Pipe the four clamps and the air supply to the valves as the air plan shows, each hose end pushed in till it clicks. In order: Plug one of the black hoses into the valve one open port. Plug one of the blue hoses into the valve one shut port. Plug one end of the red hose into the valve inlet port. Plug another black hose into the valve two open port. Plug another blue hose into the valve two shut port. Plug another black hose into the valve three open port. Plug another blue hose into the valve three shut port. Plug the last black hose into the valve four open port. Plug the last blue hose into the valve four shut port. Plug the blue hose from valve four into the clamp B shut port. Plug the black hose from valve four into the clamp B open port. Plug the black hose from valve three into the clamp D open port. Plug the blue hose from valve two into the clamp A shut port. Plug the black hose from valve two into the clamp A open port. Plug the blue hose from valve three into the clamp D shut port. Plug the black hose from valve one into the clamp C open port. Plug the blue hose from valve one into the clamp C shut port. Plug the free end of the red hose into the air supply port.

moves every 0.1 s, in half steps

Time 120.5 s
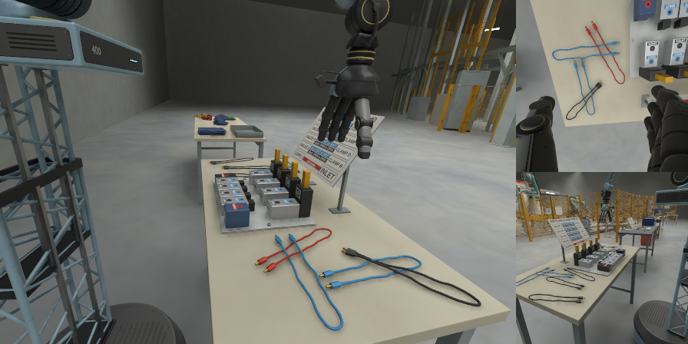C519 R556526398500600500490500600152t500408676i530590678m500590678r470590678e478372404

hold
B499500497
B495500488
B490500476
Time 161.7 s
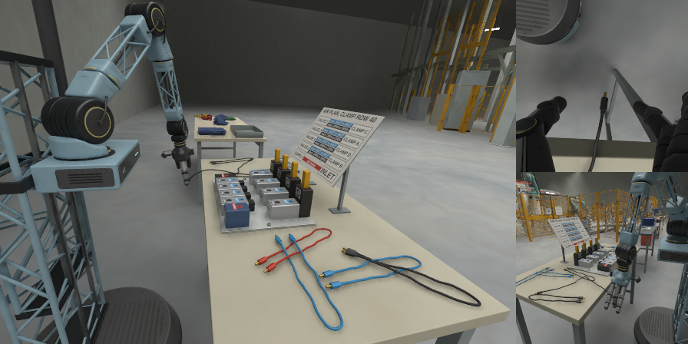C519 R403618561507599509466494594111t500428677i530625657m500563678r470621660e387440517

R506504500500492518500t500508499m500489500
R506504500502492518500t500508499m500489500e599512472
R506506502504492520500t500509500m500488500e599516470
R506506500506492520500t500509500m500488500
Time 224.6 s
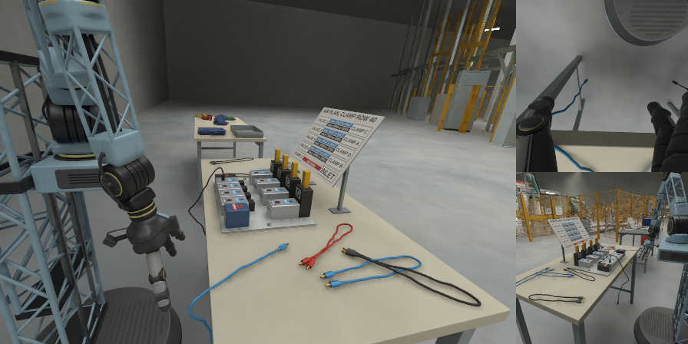C519 R446614373523597506477500597152t500407675i530625657m500590678r470625657e410433364

hold
hold
hold
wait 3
Re512498514
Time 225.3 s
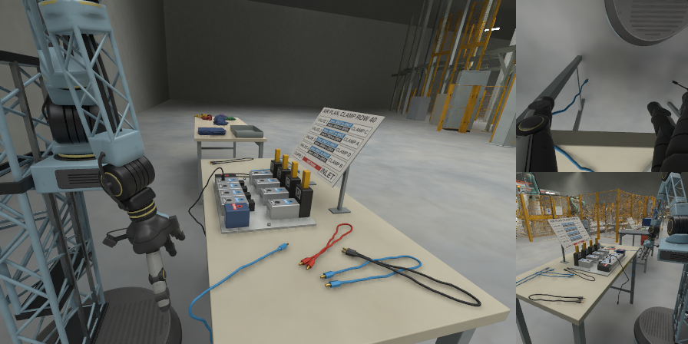C519 R446614373523597506477500597152t500407675i530625657m500590678r470625657e410433364

hold
Re516496516
hold
Rt500501501e518496518
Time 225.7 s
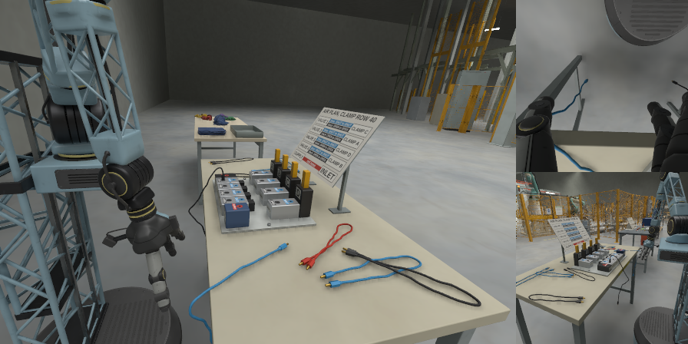C519 R446614373523597506477500597152t500407675i530625657m500590678r470625657e413433367

R492494494498500500500t500505501m500496500
R482486486498500502500t500508500m500493500
R469486471496502504500t500511500m500490500
R463494455496504504500t500510499m500490499
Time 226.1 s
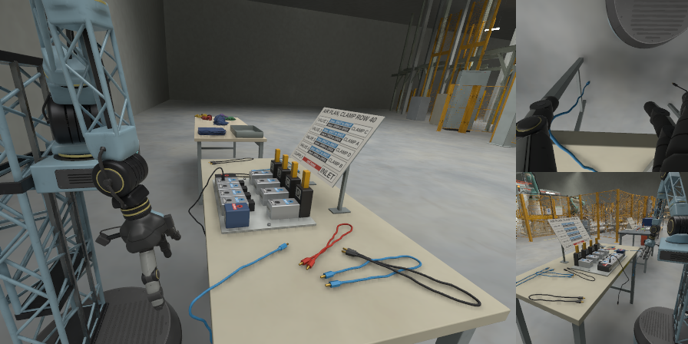C519 R444613371522597505477500597147t500414677i530625657m500584679r470625657e411430369

R471518443t500509499m500490499
R480544428500504502500t500507500m500490500
R500568432504504500500t500506500m500490500
R521582447506504496500t500506500m500490500
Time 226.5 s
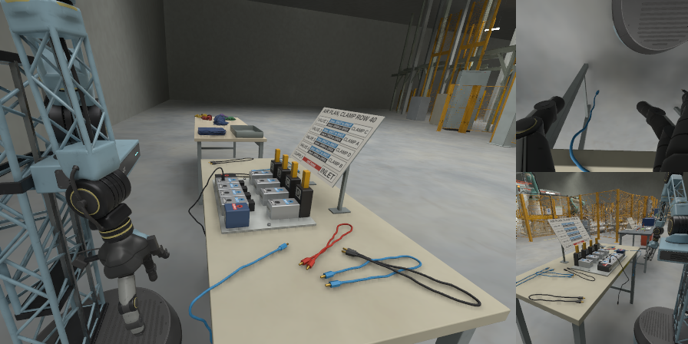C519 R439621356521598504479500598121t500425676i530625657m500569678r470625657e407439356

R535588461508504492500t500507500m500489500e530592421
R547592477510502488500t500508499m500489500e542598433
R558592493514502484500t500508499m500489500e555602447
R568592504518504480500t500508500m500489500e563608457
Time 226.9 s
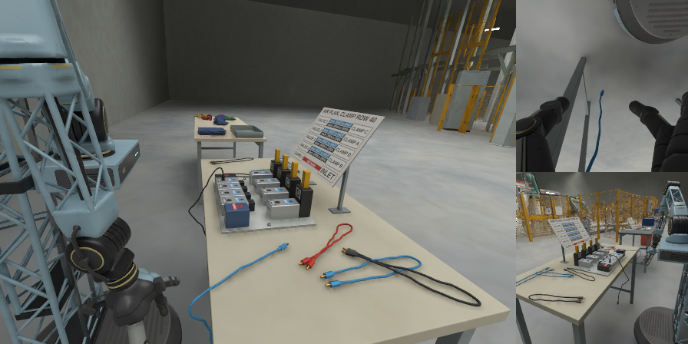C519 R448640351529595512481493598099t500434676i530625657m500556678r470625657e414460340

R572592512519504478500t500508500m500489500e569614466
R570588516521502477500t500509500m500488500e549616463
R566582516524500479500t500510500m500488500e515616452
R552562513522498483500t500510500m500488500
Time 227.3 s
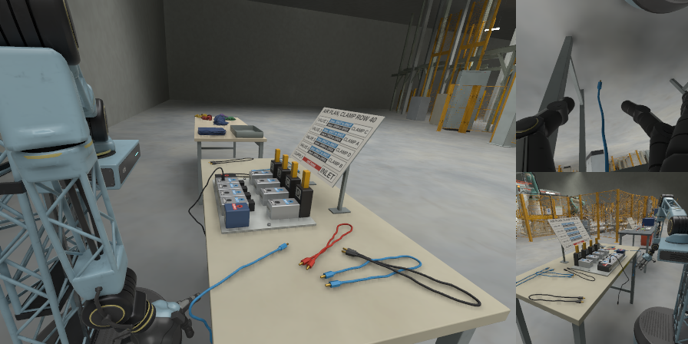C519 R464660354542587526481480596076t500443676i530625657m500542678r470625657e423485330

R536542507520496490500t500509500m500489500
R520522504514496496500t500510500m500489500
R508508502t500510500m500489500
Rt500511500m500495500
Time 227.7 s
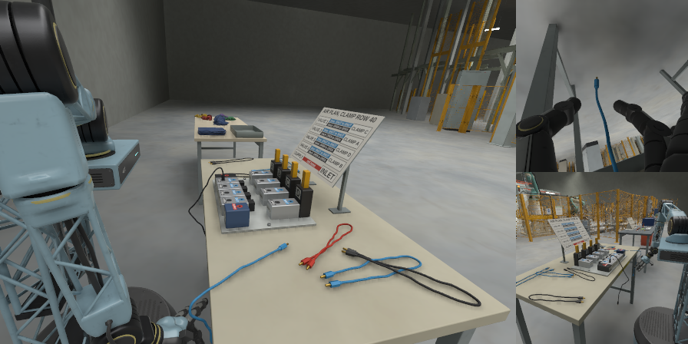C519 R469666355545582536477471593054t500452676i530625657m500530678r470625657e424494327

Rt500512500m500496500
Rt500512500
Rt500512500m500498500
Rt500502499m500496499
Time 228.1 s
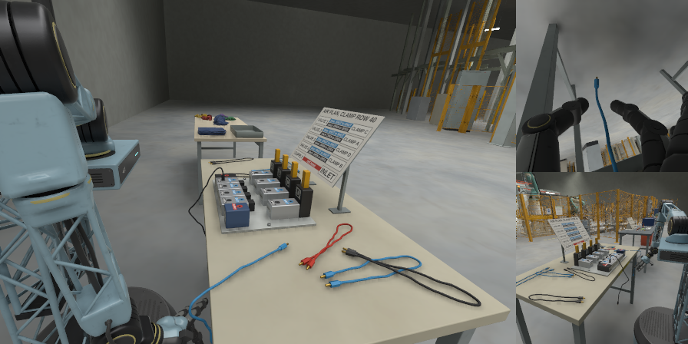C519 R469665355545582536477472593034t500467676i530625657m500524678r470625657e423494327

Rt500510497i500496504m500482494r500496504
Rt500502500i500500501m500500501r500500501
R500510500500496500500t500504501m500505502
R502526500502490498500t500502501
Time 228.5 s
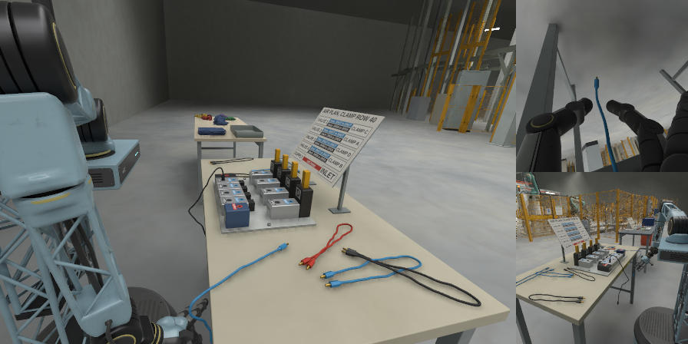C519 R469666355545582536476472593025t500472675i530624658m500520678r470624658e424495327

R506550500504480496500i500501499r500501499
R508570498506470494500
R514570504508470494500e538586505
R520558510506476494500i500502498r500502498e534574509
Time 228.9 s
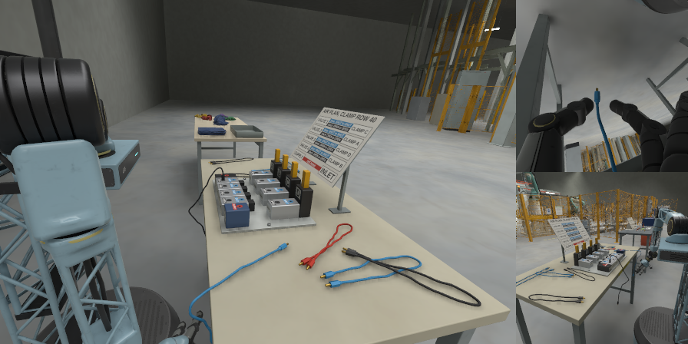C519 R470677355541579547460469587026t500474676i530623659m500523678r470623658e432510328

R524538513502486496500e530548513
R532520517500494498500e520522512
R528506515e512508508
R518502512
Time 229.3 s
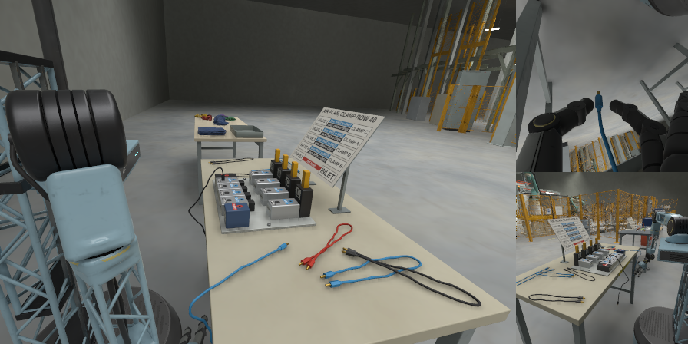C519 R476684359538576552452468582026t500474676i530623659m500523678r470623659e437517330

R510502506i500503497
hold
hold
R504504502502500500500
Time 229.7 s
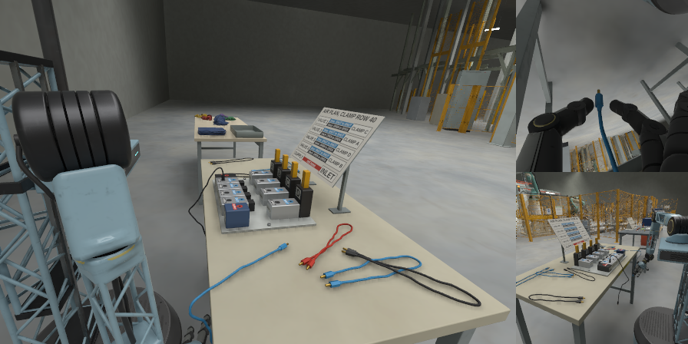C519 R478685359538576552452469582026t500474676i530622659m500523678r470623659e437517331

R508508504
R506506504
hold
hold
hold
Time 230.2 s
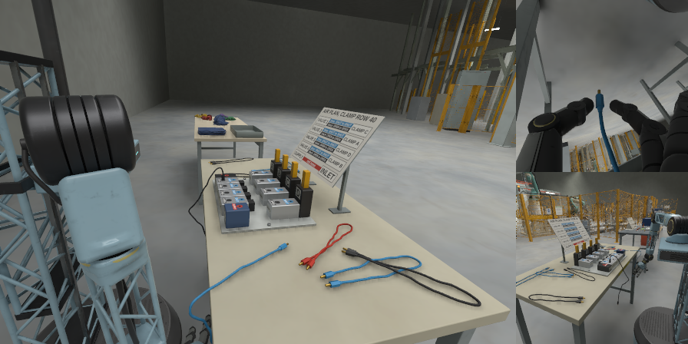C519 R479686360538576553452468581026t500474676i530622659m500523678r470623659e438519331

R502502498
R504502496
hold
hold
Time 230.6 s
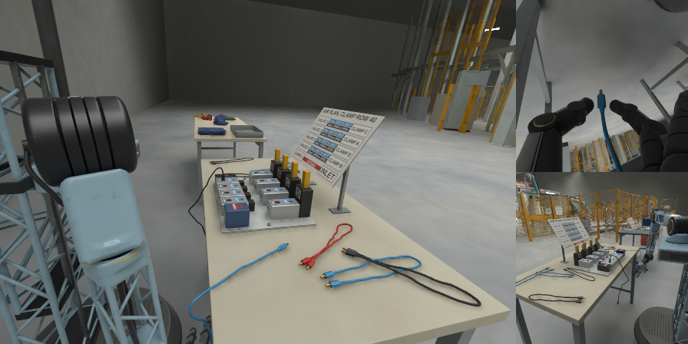C519 R479686359538576553452468581026t500474676i530622659m500523678r470623659e439519331

hold
Rt500503500i500502498m500496500r500502498
Rt500505500m500494500
hold
Rt500505500m500494500
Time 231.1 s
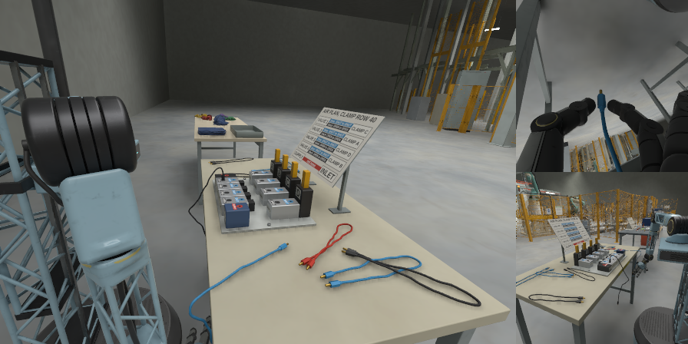C519 R479686359538576553452468582018t500478676i530621660m500518678r470622659e439519331

Rt500505500m500494500
Rm500494500
Rt500501500m500498499
Rt500511495i500501499m500481490r500501499
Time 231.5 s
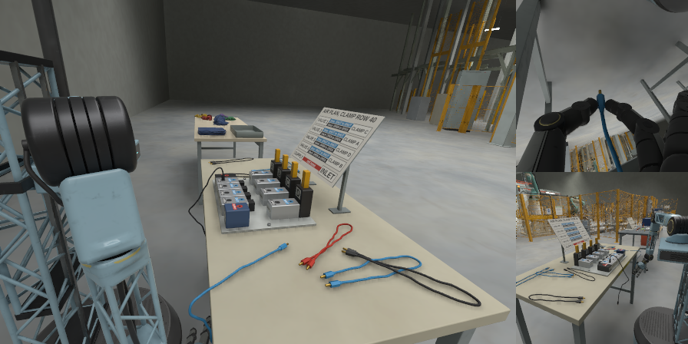C519 R479686359538576553452468582011t500481676i530621660m500515679r470622660e439519331

Rt500523489i500498502m500464479r500497502
Rt500532483i500494505m500454469r500494505
Rt500530483i500492506m500455470r500493506
Rt500530484i500492506r500495504
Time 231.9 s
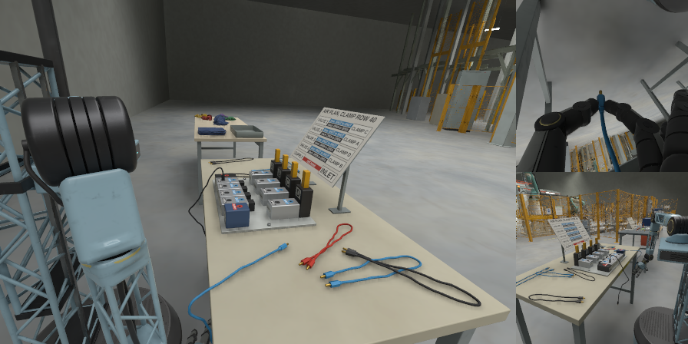C519 R479686359538576553452468582006t500483675i530616665m500512677r470614666e439519331

Ri500494504r500495503
Ri500494504r500496503
Ri500494504
Ri500494504r500501499
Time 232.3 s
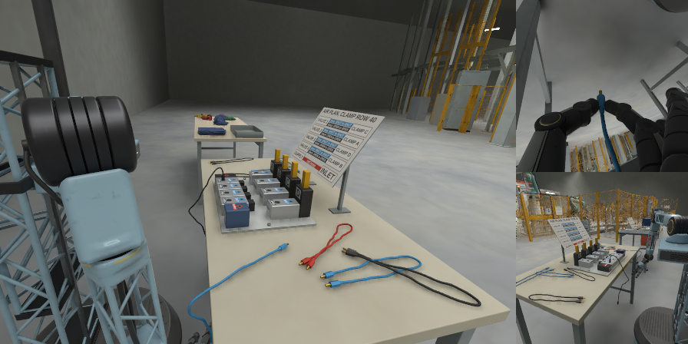C519 R479686359538576553452468582006t500484674i530608670m500513677r470607671e439519331

hold
hold
R496496498
R488490496
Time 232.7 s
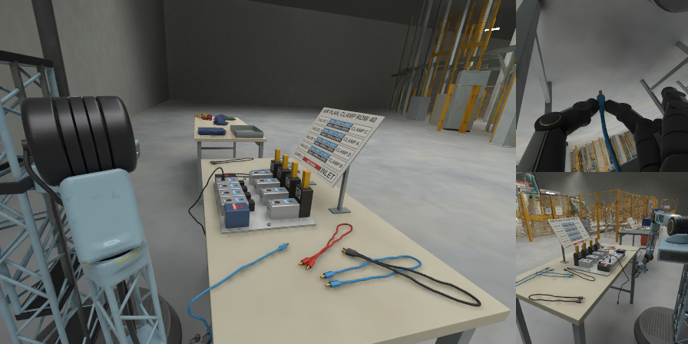C519 R479686359538576553452468582006t500484674i530604673m500513677r470604673e439519331

R478480495
R472470495
R468452493496504498500
R466432493490506498500e454420483
